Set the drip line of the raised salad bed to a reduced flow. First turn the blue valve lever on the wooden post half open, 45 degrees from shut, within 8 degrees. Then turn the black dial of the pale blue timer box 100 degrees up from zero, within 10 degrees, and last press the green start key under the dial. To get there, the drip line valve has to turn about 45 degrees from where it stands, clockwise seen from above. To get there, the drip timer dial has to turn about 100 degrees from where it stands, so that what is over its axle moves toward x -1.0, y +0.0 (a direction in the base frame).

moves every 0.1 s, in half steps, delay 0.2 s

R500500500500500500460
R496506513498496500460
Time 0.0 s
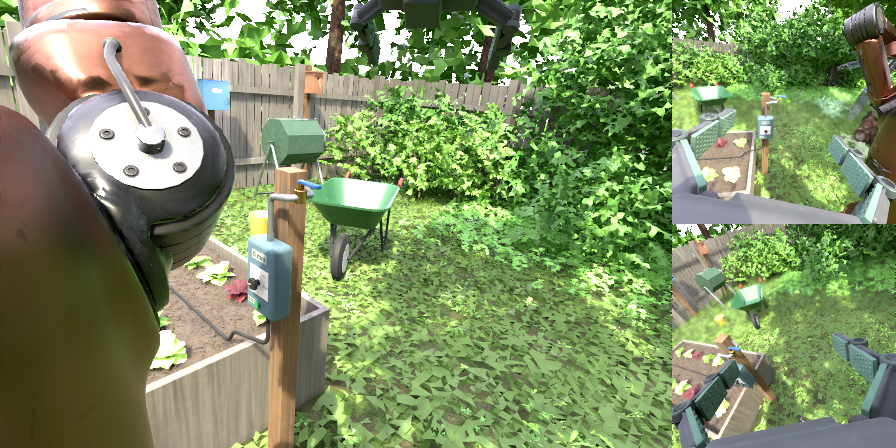C519 R531491383528545585595499469138e432448358 L317499357581516557554518418138e291533247

R491516532496490499460
R479532562491480497460
R470550594488472498460
R462562615483464497460
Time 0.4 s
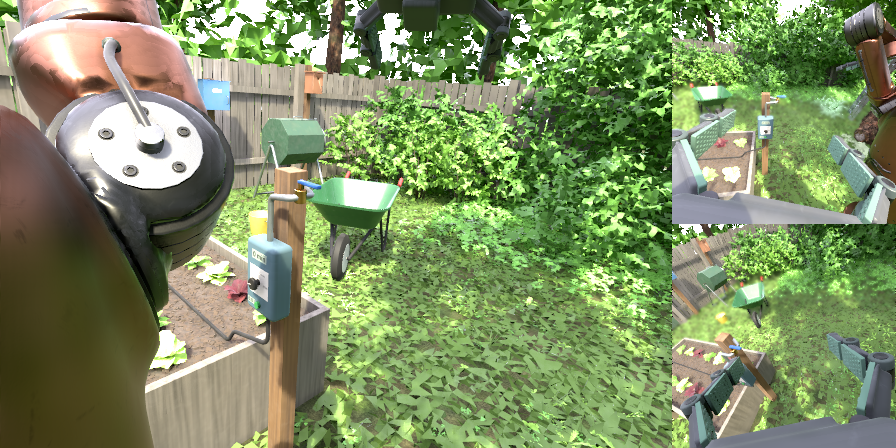C519 R529493386525547585596498473119e432449359 L317499357581516557554518418138e291533247

R458568628481460497460
R456572632481458497460
R457572634481456497460
R455572635483456497468
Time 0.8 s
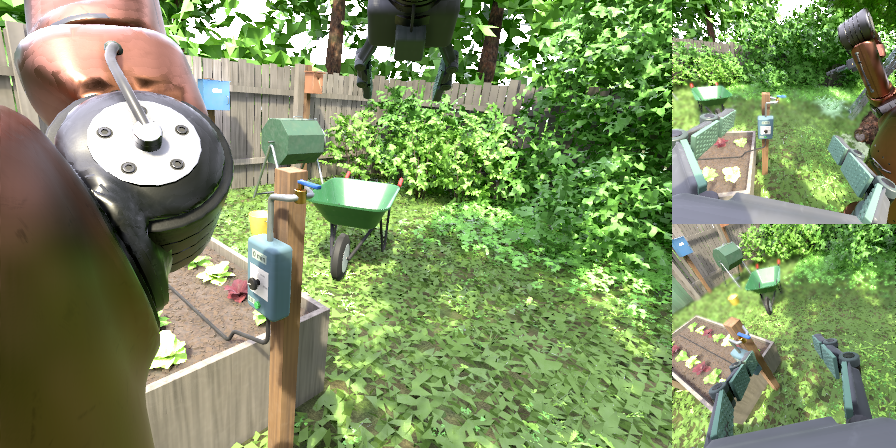C519 R524501402512553584599495489087e433451363 L317499357580516557554518418138e291533247

R454574633483456497500
R454574633483458497500
R454576633481458495500
R454576631481458495500
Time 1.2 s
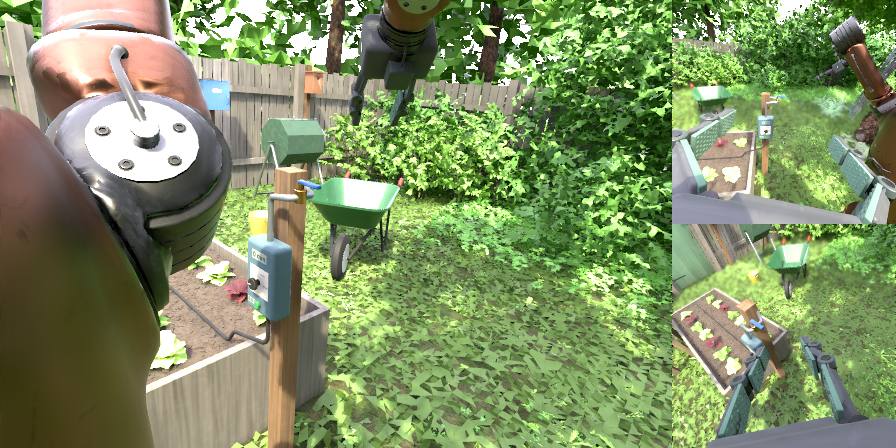C519 R516513424492562578599493515050e436457372 L317499357580516557554518418138e291533247

R452578631481456495500
R452578629483456497500
R451580627483458497500
R451582625483458497500
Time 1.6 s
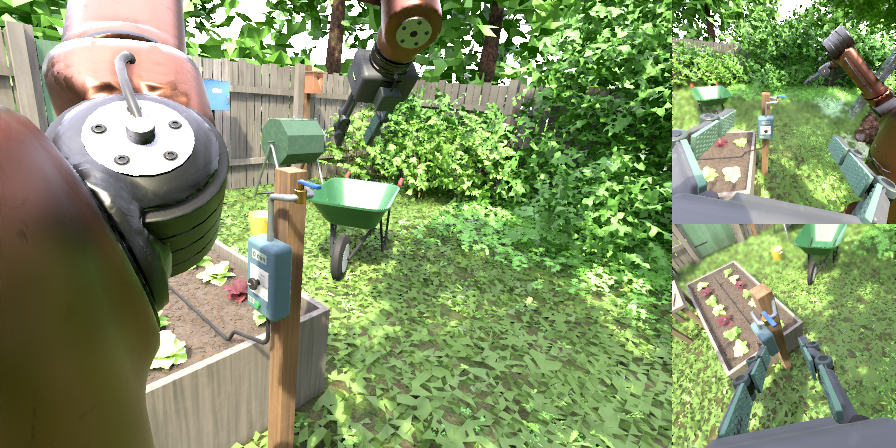C519 R509525444477570568593494537050e440464381 L317499357580516557554518418138e291533247

R449586624483458497500
R448590618483458497500e548566557
R449592609483460497500
R453582588485466496500
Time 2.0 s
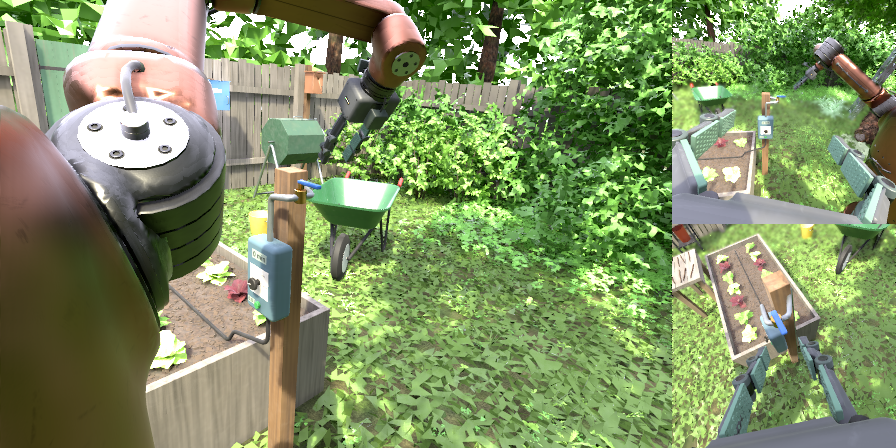C519 R501537462465576554582497557050e447473390 L317499357580516557554518418138e291533247

R464568564489472496500
R474546539493482497500
hold
hold
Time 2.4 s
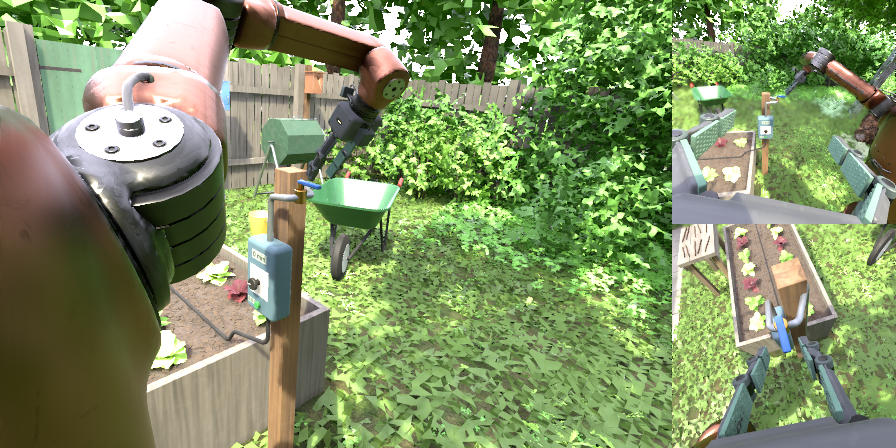C519 R495549474459581542571500570050e452483397 L317499357580517557554518418138e291533247

hold
R500500500
hold
R500500500500500500486
R495510505
R487524510500502500500
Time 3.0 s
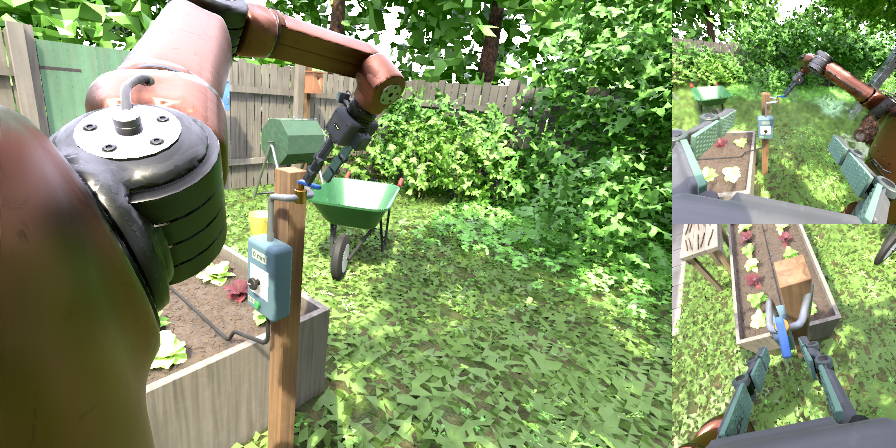C519 R494550475458581541570500571050e452484398 L317499357581516557554518418138e291533247

R482536515
R480538517
R486528512
hold
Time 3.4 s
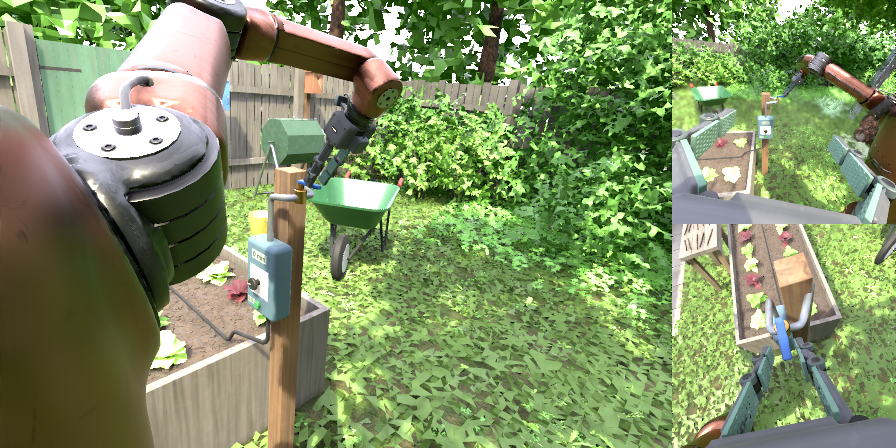C519 R492554477458581541571500571036e451486398 L317499357581516557554518418138e291533247

hold
R500500500500500500464
R500500500
hold
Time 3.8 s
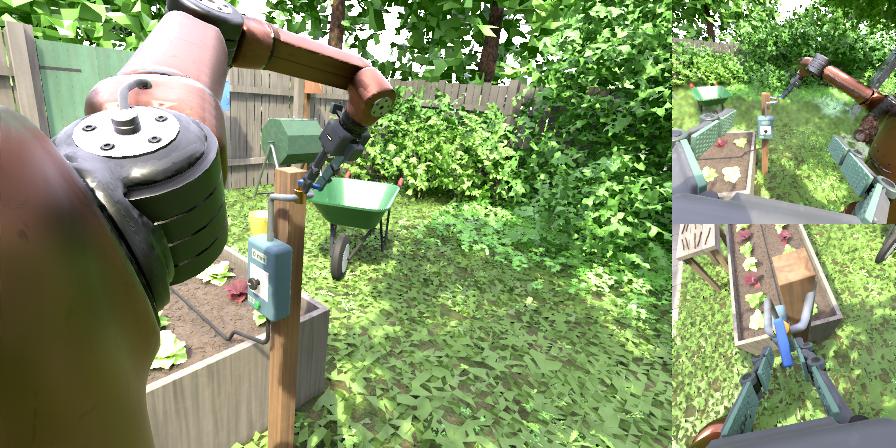C519 R491557478458581541571500571036e450487399 L317499357581516557554518418138e291533247

hold
hold
hold
hold
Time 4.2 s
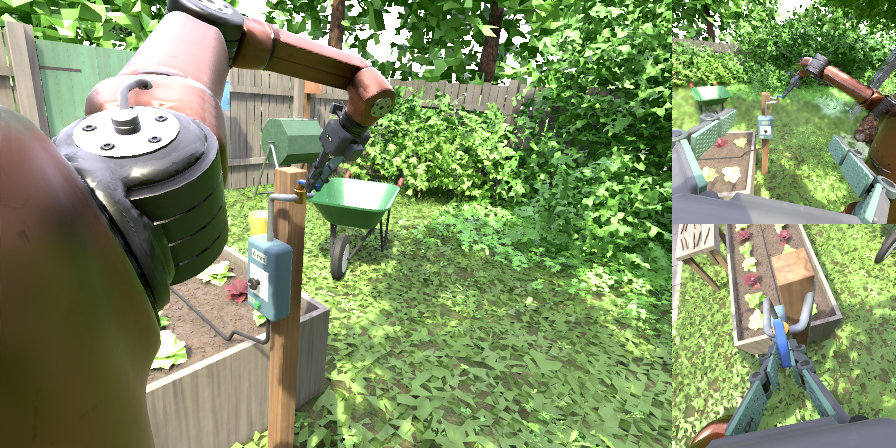C519 R491557478459581542571500571016e450488399 L318499357581517557554518418138e291533247

R497498494500504500500
R495498493500512500500
R490498489500526500500e455486483
R483498484500540500500e433484476
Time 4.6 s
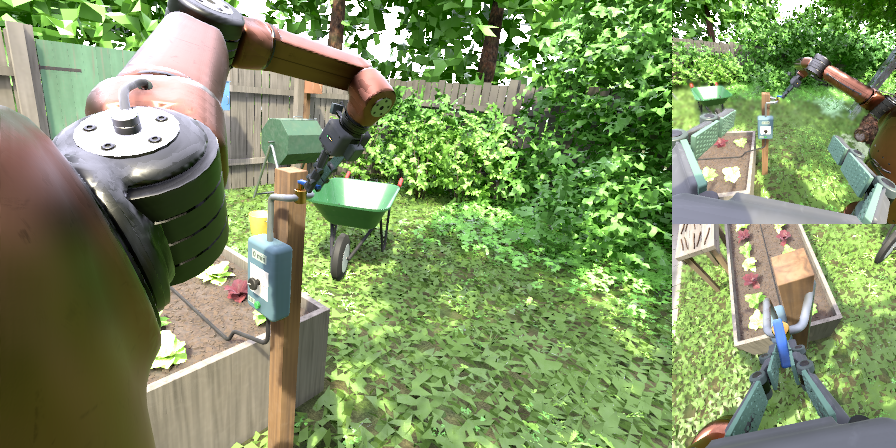C519 R491557478459581542571500570016e450487399 L318499357581516557554518418138e291533247

R479498481498552502500
R475498482498556502500
R473498484498558502500
R473498484498558502500
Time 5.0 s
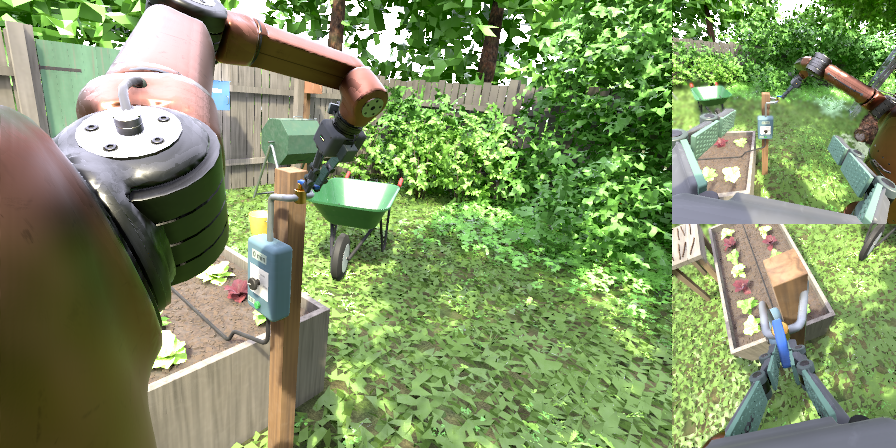C519 R490557477467581549583499556016e440485395 L318499357581517557554518418138e291533247

R472498486498558502500
R470498489498558500500
R470498491498558500500
R470498493498556500500e408532456
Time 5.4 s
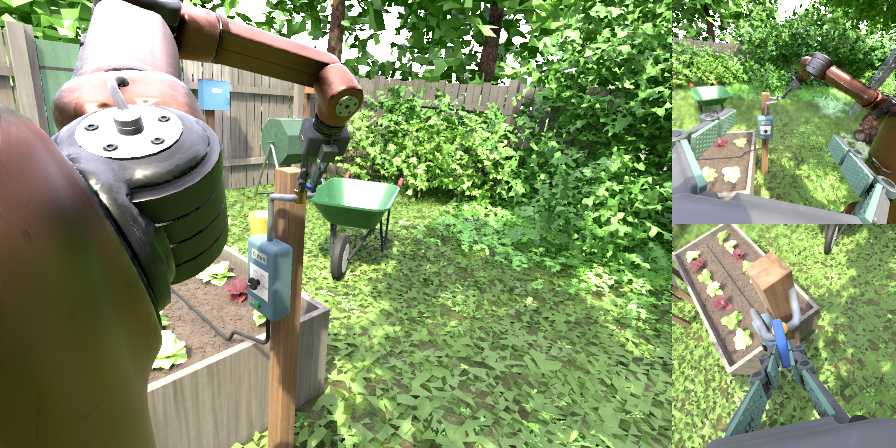C519 R486557475482580557595499531016e426487389 L318499357581517557554518418138e291533247

R473498494498550502500e425528461
R477498496498540502500
R483498497498528502500
hold
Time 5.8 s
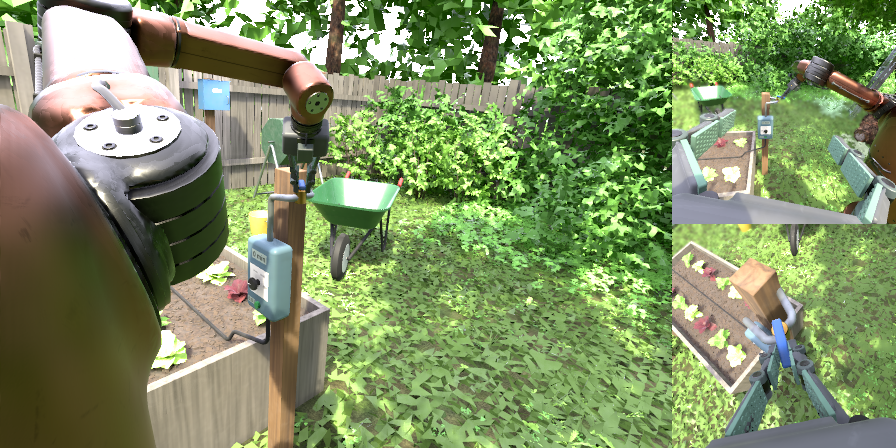C519 R483557475498580559600499505016e414491384 L318499357581517557554518418138e291533247

L500498498
hold
hold
hold
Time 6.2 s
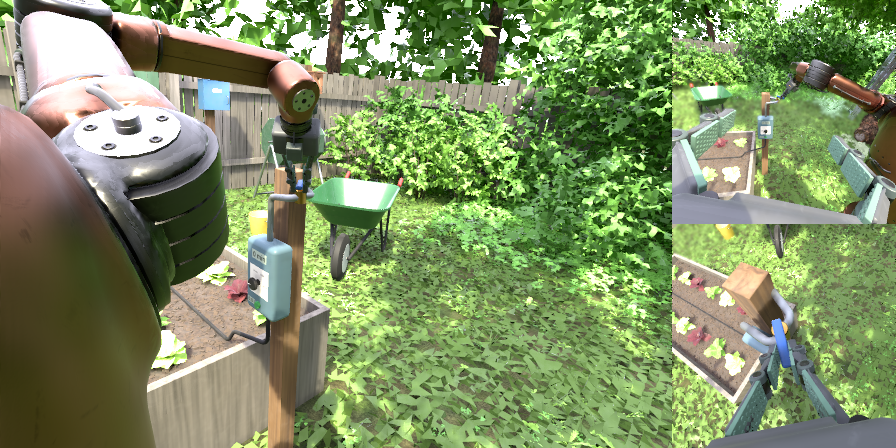C519 R482557475502581559600500497016e412493383 L318499357581517557554518418138e291533247

R500498498500500500500
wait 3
R500498500500500500500
L500500498
hold
hold
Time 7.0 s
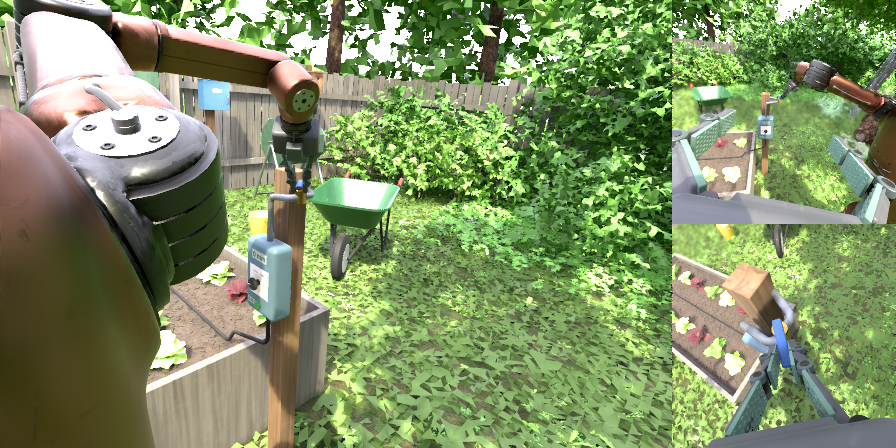C519 R482557475502581559600499498016e412493383 L317499357581516557554518418138e291533247

R500498500500502500514
hold
R500500498
R502500498500500500500
R502500498500500500532
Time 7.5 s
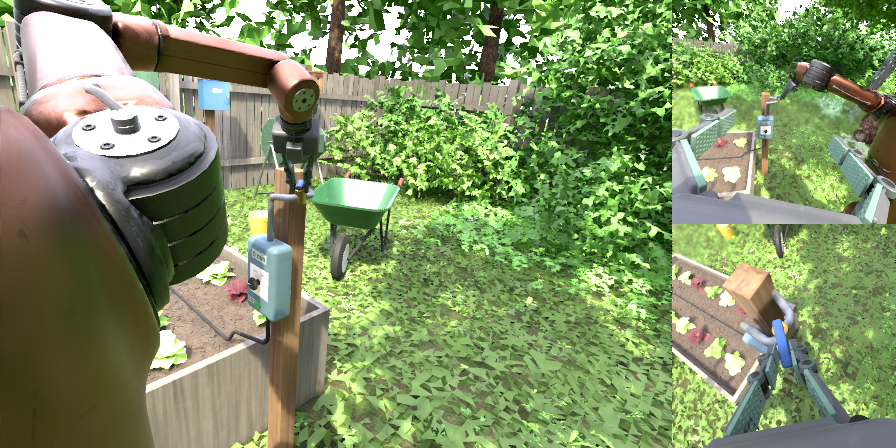C519 R482557475502581559600499497028e412493383 L317499357581516557554518418138e291533247

R498498490
R497496478502500498500
R503502457503496493500
R516510433508490487500
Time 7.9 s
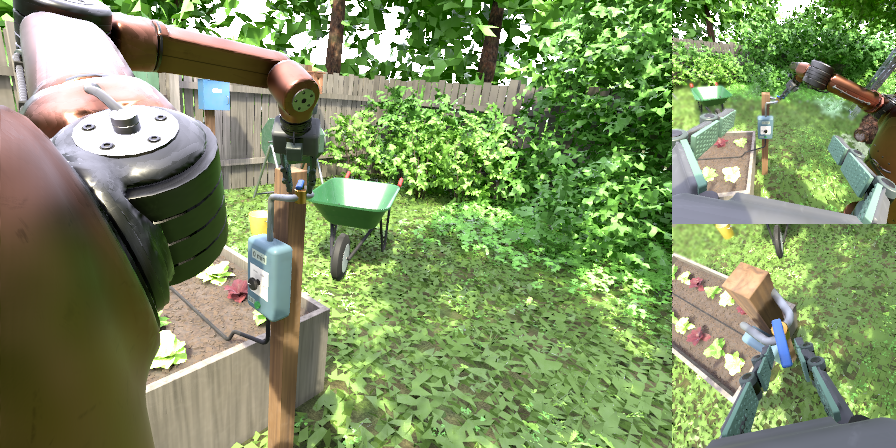C519 R482557474502581559600499497045e412493382 L317499357581516557554518418138e291533247

R540532419511484482500
R560558416515482477500 L502498500
R576584427516482475500
R582604442518484473500
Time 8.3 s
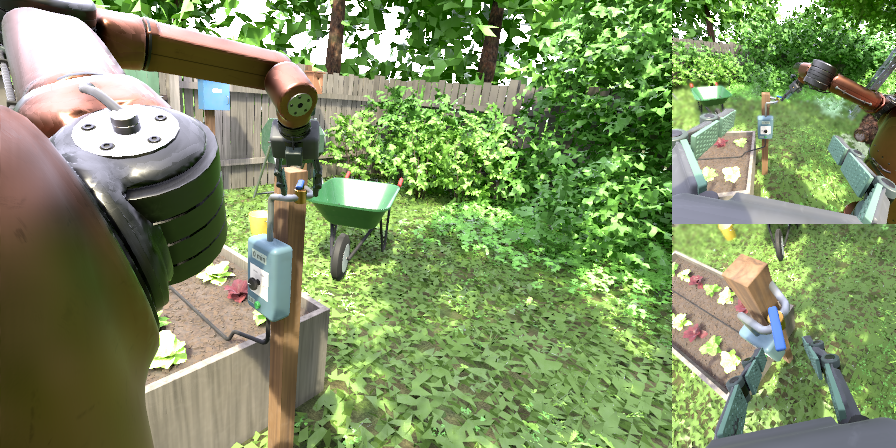C519 R484558467504578562600494501062e409492380 L317499357581516557554518418138e291533247

R579618461520486473500
R571626475522488472500
R553632490524492474500
R531638501524496474500
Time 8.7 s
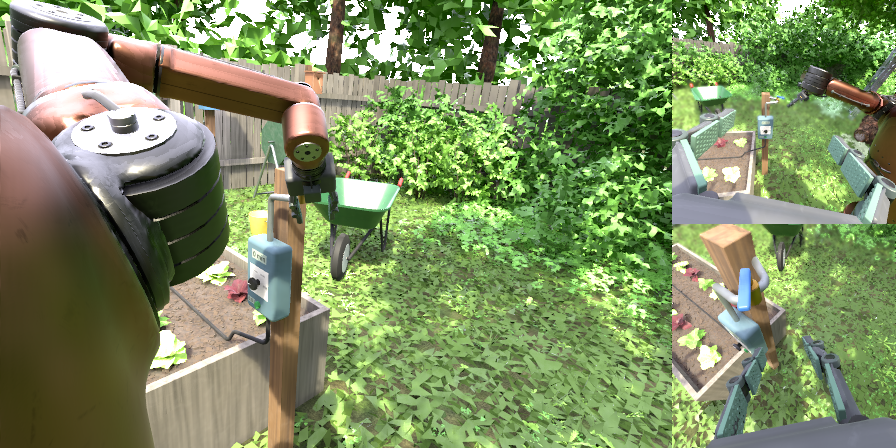C519 R495572457507571570598481509062e411500384 L317499357581516557554518418138e291533247

R500636514524500474500
R470632525524502474500
R439620534524506474500
R415610540526508474500
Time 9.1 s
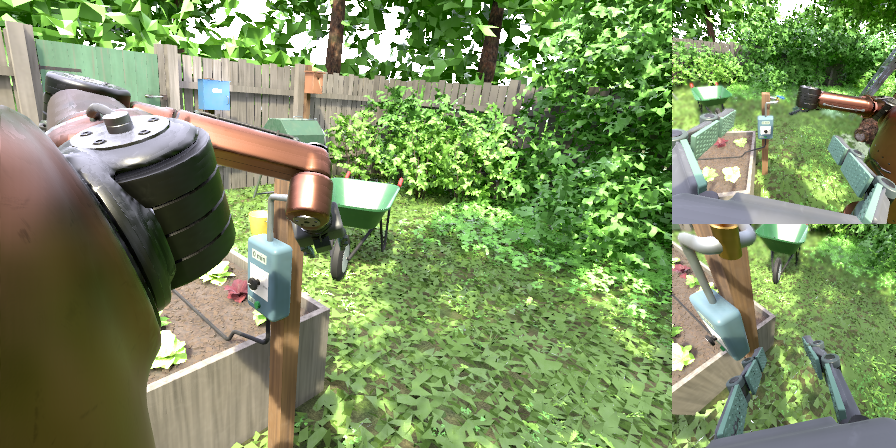C519 R500595457515559579593465508062e409526388 L317499357580517557554518418138e291533247

R395596543526512474500
R384584545526516474500
R374574546526520474500
R370566547526524474500
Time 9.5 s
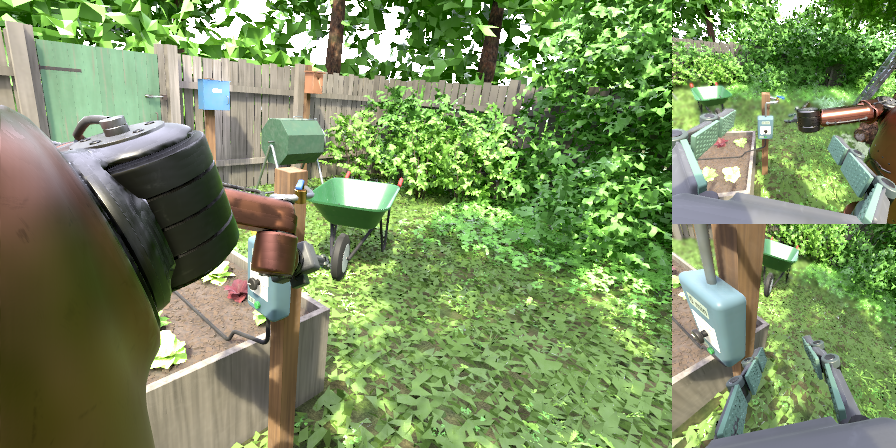C519 R489611463526545585588452499062e397545373 L317499357581517557554518418138e291533247

R366562550524528474500
R364558550524530474500
R364558550522532474500
R364560548520532475500
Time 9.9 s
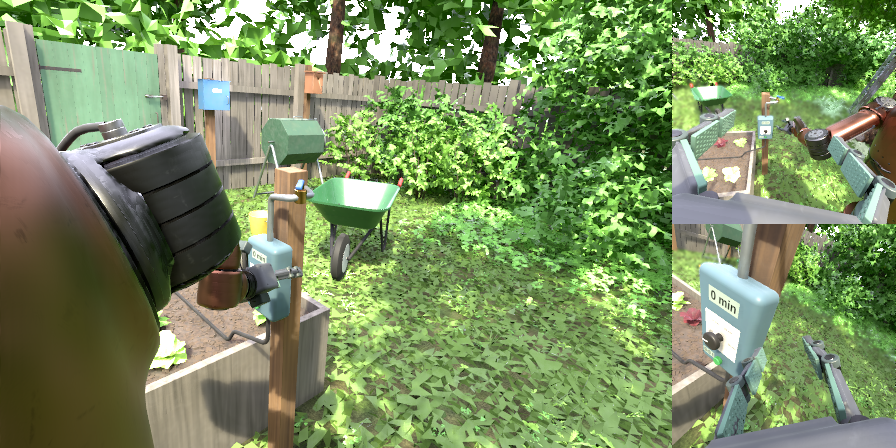C519 R472620471542528586578441481062e391563353 L317499357581516557554518418138e291533247

R373560542518530475500
R391558540515528477500
R417550536515526477500e607572574
R447542535511522482500e603538601
